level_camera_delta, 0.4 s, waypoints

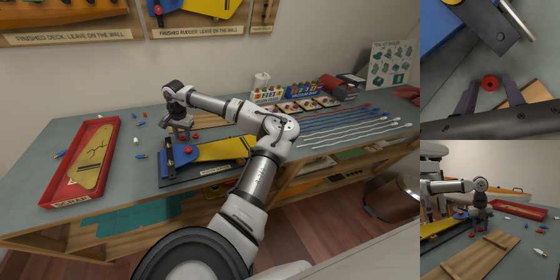R -127 458 476, 0 100 0, -95 0 31, 44. Base. Camera 474, 0 71 71, 100 0 0

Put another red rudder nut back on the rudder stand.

R500499500500500500456 B500500500
